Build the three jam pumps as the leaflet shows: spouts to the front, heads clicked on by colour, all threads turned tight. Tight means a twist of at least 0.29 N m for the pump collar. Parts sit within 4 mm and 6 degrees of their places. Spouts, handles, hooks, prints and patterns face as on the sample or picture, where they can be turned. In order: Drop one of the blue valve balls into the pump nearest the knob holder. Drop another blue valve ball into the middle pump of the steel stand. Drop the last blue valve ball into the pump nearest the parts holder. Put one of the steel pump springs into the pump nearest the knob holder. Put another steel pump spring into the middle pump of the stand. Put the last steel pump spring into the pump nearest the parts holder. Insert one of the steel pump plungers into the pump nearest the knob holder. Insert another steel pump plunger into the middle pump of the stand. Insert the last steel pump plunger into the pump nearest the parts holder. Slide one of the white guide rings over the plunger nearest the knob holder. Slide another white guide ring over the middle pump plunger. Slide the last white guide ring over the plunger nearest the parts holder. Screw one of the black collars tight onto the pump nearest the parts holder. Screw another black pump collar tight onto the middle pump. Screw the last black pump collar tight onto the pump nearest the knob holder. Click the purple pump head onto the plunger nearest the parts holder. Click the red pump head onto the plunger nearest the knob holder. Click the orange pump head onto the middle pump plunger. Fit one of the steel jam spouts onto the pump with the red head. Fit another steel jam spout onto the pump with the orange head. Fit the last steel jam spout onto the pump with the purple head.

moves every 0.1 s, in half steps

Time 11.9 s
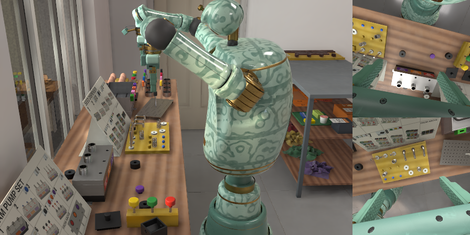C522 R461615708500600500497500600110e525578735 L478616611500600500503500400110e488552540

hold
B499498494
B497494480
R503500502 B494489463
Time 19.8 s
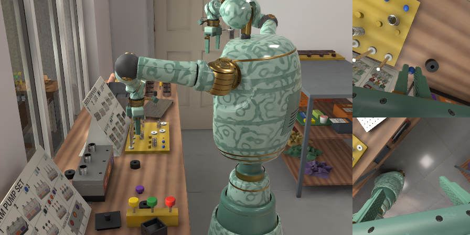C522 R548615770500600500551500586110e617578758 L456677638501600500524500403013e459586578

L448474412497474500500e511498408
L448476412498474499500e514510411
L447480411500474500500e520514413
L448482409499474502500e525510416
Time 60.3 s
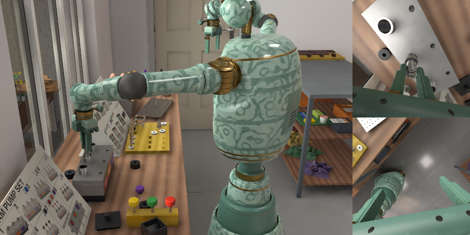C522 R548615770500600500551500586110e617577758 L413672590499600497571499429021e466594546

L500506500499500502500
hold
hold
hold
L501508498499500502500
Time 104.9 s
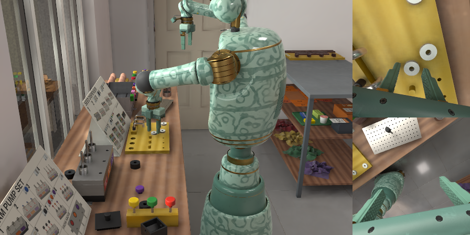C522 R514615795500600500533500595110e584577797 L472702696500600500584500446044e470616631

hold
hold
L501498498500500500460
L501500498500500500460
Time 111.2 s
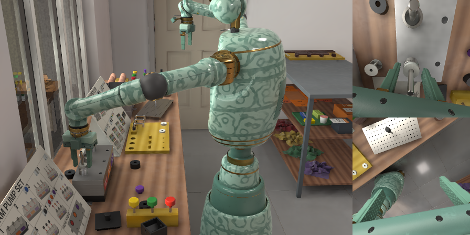C522 R514615794500600500533500595110e584577797 L415678567501600499598499482044e481597557

L500500500
L500490500
L500474500
L505454506
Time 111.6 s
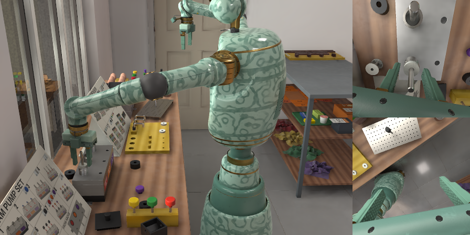C522 R514615794500600500533500595110e584577797 L414676567501600499598499482044e481596556

L511436518
L519432534
L528440556
L538454573
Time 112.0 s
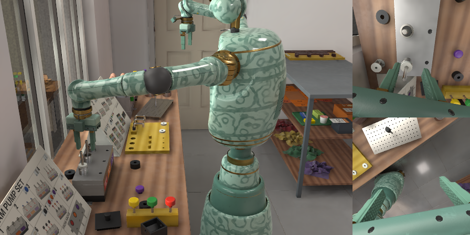C522 R514615794500600500533500595110e584577797 L418662575500600499598499482044e485591553

L544470585
L546486592
L547496595
L548504596
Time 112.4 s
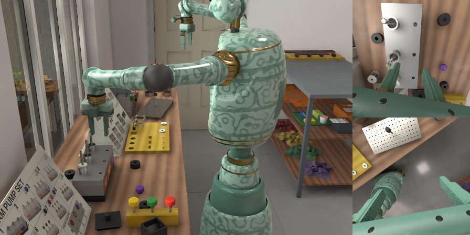C522 R514615794500600500533500595110e584577797 L428658594500600499598499482044e485589553

L548510596
L548514596e473492530
Re502504501 L547518597e470496537
L547520595
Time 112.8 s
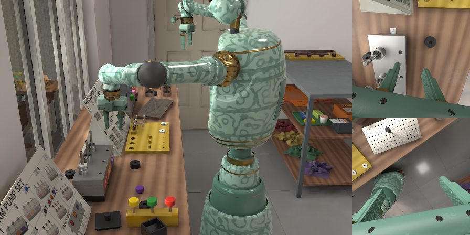C522 R514615794500600500533500594110e584578797 L438661616501600499598499482044e480588559

L548524593
L546528592
L545528593
L546528592
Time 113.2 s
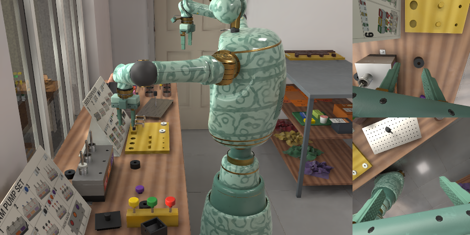C522 R514615794500600500533500594110e584578797 L449666636501600499598499482044e472590572

L546528592
L545532591
L545534591
L546534589
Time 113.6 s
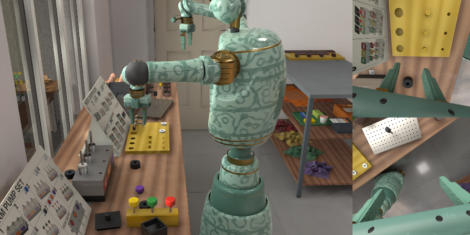C522 R514615794500600500533500594110e584578797 L458672654501600499598499482044e465595589

L546534589
L546536589
L544538588
L544538588
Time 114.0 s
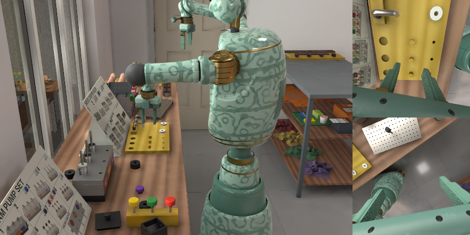C522 R514615795500600500533500594110e584578797 L469682676501600499598499482044e463602609

L543540587
L542540584
L542540581
L533536569
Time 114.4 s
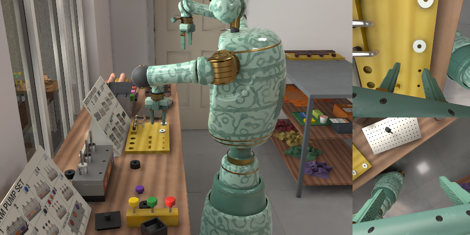C522 R514615795500600500533500594110e584578797 L479691695501600499598499482044e467610629

L523526547
L512514524
L504506508
hold
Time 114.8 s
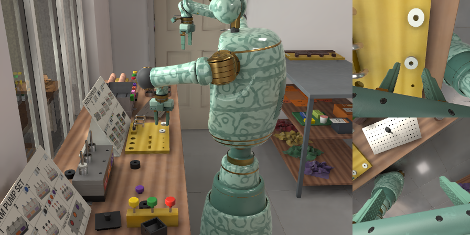C522 R514615795500600500533500595110e584578797 L482695702501600499598499482044e471614636

hold
hold
L500506500
L500516500
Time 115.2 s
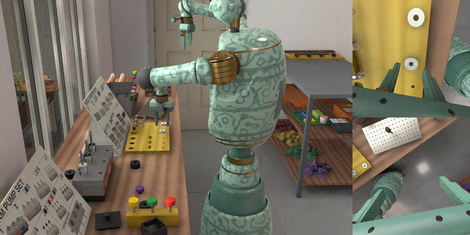C522 R514615795500600500533500594110e584578797 L482696702501600499598499482044e471614636

L500528500
L498536499
L501532498
L500520500
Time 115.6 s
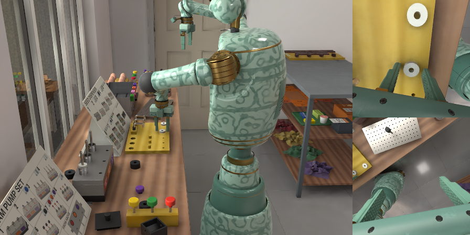C522 R514615795500600500533500594110e584578797 L482703702501600499598499482044e472618637

L501510498
hold
hold
L500498500500500500460
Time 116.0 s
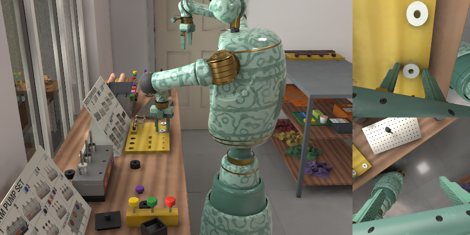C522 R514615795500600500533500594110e584578797 L482704702501600499598499482044e472619637

L500498500500500500460
L500498500500500500460
L500498500500500500490
L500500500500500500490
L501500498502500501490
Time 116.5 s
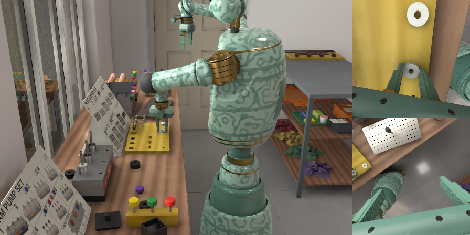C522 R514615795500600500533500594110e584578797 L482704702501600499598499482030e473619637

hold
L500498500500500500500
hold
hold
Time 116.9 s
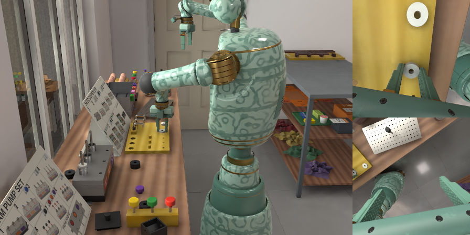C522 R514615795500600500533500594110e584578797 L482703702501600500598499482030e472619637

hold
L499488494
L494474488
L481464468
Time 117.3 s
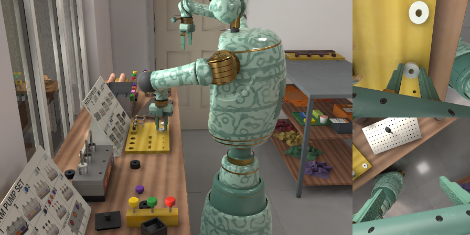C522 R514615795500600500533500594110e584578797 L481701701500600500598500482030e471617635

L468458446
L458456429
L454456421
L451456419
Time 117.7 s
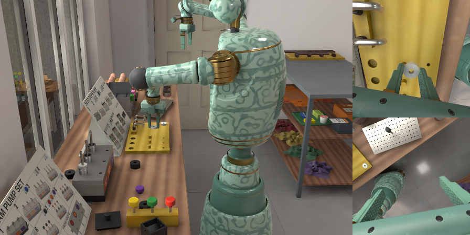C522 R514615794500600500533500595110e584578797 L471690684500600500598500482030e465609620

L449458417
L450460416
L450462416
L450462416
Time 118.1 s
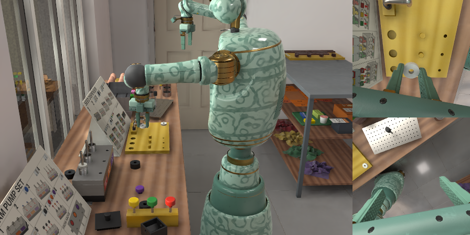C522 R514615795500600500533500594110e584578797 L461682668500600500598500482030e463601601

L450464416
L450464416
L449464417
L451464419
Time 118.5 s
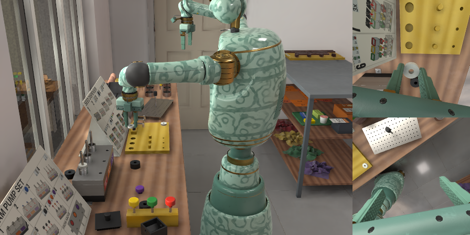C522 R514615794500600500533500594110e584578797 L449673648501600500598499482030e466595584

L450464416
L450464416
L449464417
L449464417
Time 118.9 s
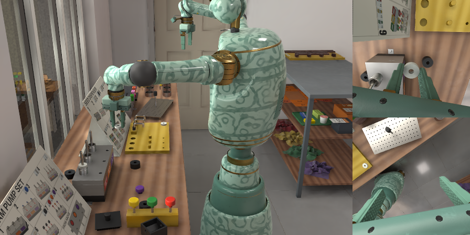C522 R514615794500600500533500594110e584578797 L439666632501600500598499482030e472590571

L450464416
L450466416
L450466416
L450466416
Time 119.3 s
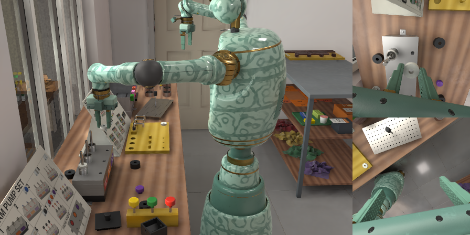C522 R514615794500600500533500594110e584578797 L426658610501600500598499482030e477588563

L449466417
L451466419
L454468424
L465476444
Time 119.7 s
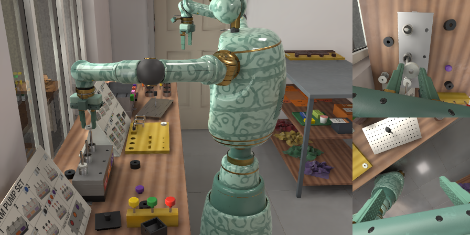C522 R514615794500600500533500594110e584578797 L415651593501600500598499482030e479586561

L478486466
L491494486
L498498496
L501498498
hold
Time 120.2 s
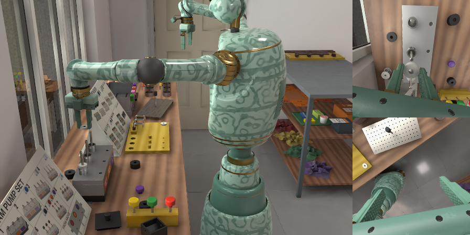C522 R514615794500600500533500594110e584578797 L413650590501600500598499482030e479585561

hold
hold
L502500501
hold
L502500501
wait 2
L500514500
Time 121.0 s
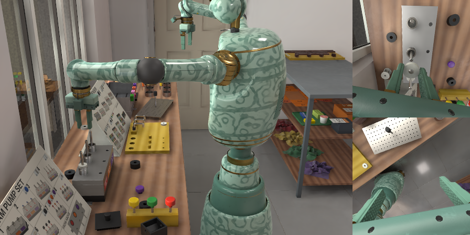C522 R514615794500600500533500595110e584578797 L414650590501600500598499482030e479586561

L501532498
L500548500
L502556501
L502546501
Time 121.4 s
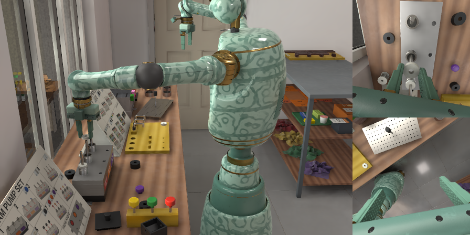C522 R514615794500600500533500594110e584578797 L414661590501600500598499482030e478590562

L501532498
L501530498
L501536498
L500546500
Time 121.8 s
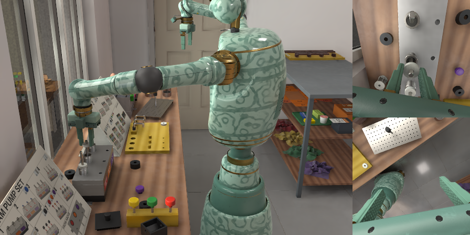C522 R514615794500600500533500594110e584578797 L414669590501600500598499482030e477593562

L500554500
L500546500e493514510
L500528500
L501512498
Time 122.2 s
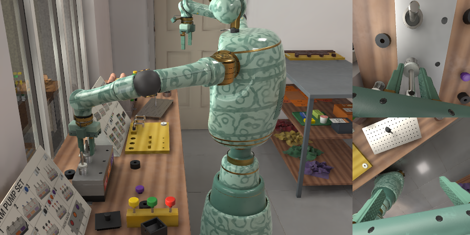C522 R514615795500600500533500594110e584578797 L414678590501600500598499482030e476597564

hold
hold
hold
L503500500500500500514
hold
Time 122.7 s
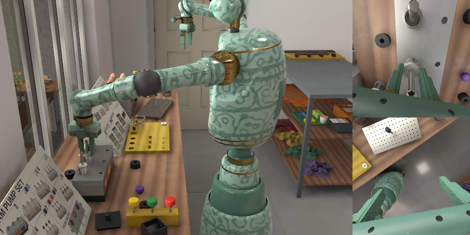C522 R514615795500600500533500594110e584578797 L414678590501600500598499482043e476597564

L500500500
hold
L500492500
L500480500
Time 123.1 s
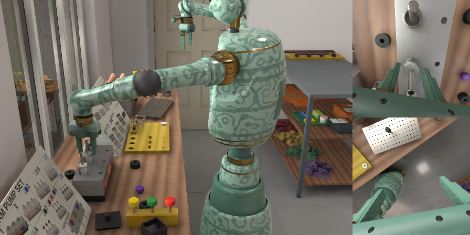C522 R514615794500600500533500595110e584578797 L414677590501600500598499482044e476597564

L503460500
L503438500500498500500
L512426497500496500500
L527424490500494500500
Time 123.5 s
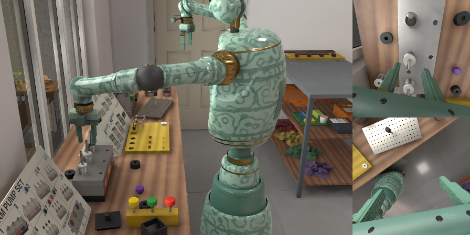C522 R514615795500600500533500594110e584578797 L416663590500600500599500484044e478591561

L545428483498492499500
L560436480498492499500
L570444477500492500500
L573454475501492498500
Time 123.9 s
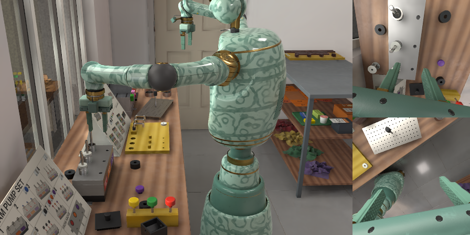C522 R514615794500600500533500595110e584578797 L429650585500600500600500490044e489587550

L566466479500494497500
L545478486500496497500
L525490493
L510498497
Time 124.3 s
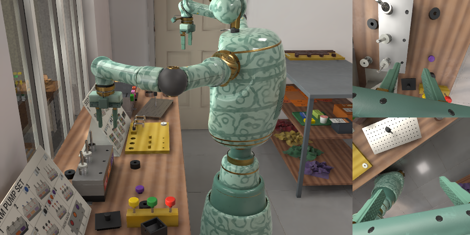C522 R514615794500600500533500594110e584578797 L437646583501600500600499493044e497589543

hold
L501498498500498500500
hold
hold
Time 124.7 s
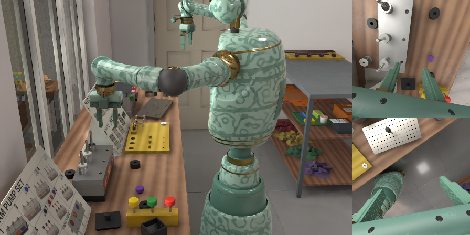C522 R514615794500600500533500594110e584578797 L437645583501600500600499493044e497589543

R500504500 L500504500
R500516500e496520502 L500516500e497524500
R500530500e494542505 L500532500e496548499
R497542500e491558508 L500544500e494564498
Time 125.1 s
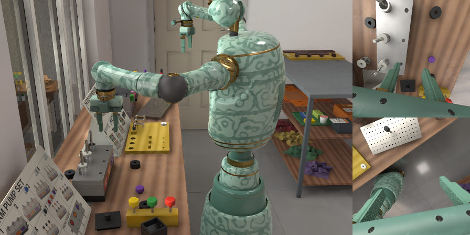C522 R514619795500600500533500595110e583583798 L437650583501600500600499493044e497594542

R497550500498500499500e492560507 L499550502e494562498
R500554500e494562508 L500554500e496560499
R501544498e495558506 L500544500500500500500e496556499
R501540498e495554506 L502540501e496552499
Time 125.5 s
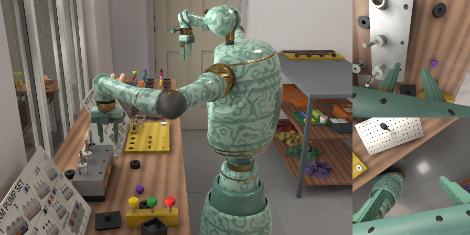C522 R514630794501600499533500595110e582596799 L437661583501600499600499493044e496608542

R500540500e495554506 L501542498e496552499
R500542500e495554506 L501542498e497552498
R503542500e495558506 L502542501e497552498
R503538500e495558506 L503538500e497552498
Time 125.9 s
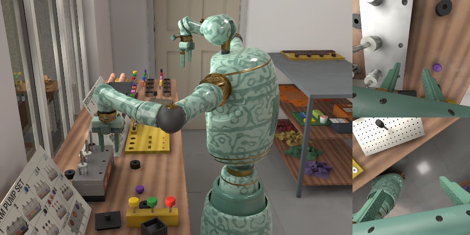C522 R514641795501600500533500594110e581609801 L437671583501600499600499493044e495619541

R503524500e494548505 L503524500e498546499
R504508498e495528504 Le500524500
R504500498502500501500 L501500498
hold
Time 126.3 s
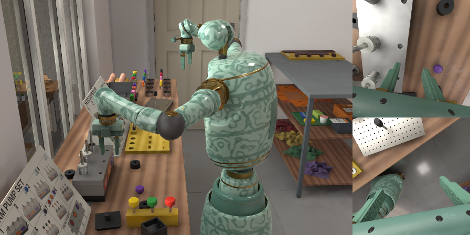C522 R514643794500600500533500594110e580615801 L437673583501600499600499493044e495625541

hold
R497502500
hold
L506500512500496500500
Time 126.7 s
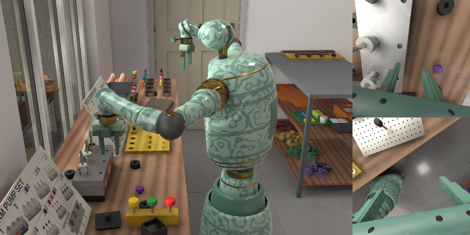C522 R514643794500600500533500594110e580615801 L437673583501600499600499494044e495625541

L511500528500490500500
L516502552500480500500
L522502574500470500500
L527502585500466500500
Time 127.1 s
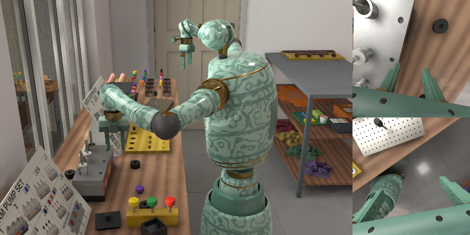C522 R514643794500600500533499594110e580615801 L442674596501600499599499512044e491626543

L529502589500464500500e460518527
L529504589502464501500
L529506589503464500500
L529504589501466498500
